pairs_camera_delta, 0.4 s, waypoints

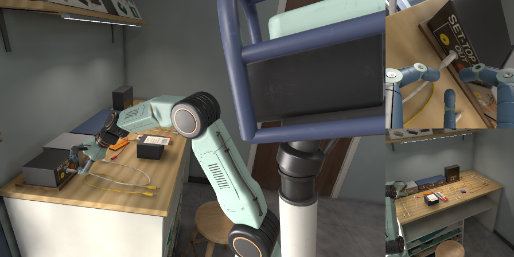R -442 143 889, -71 62 33, -27 -68 69, 32, tips 0 -24 133, 20 12 133, -21 12 132. Base. Camera 569, 7 -92 -39

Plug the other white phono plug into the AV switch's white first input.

position x=+47 y=-32 z=+94 rotation rx=+1.7 ry=-14.9 rz=-12.6 grip=+1 index index_x=+1 index_y=+0 index_z=+0 middle middle_x=+0 middle_y=+0 middle_z=+0
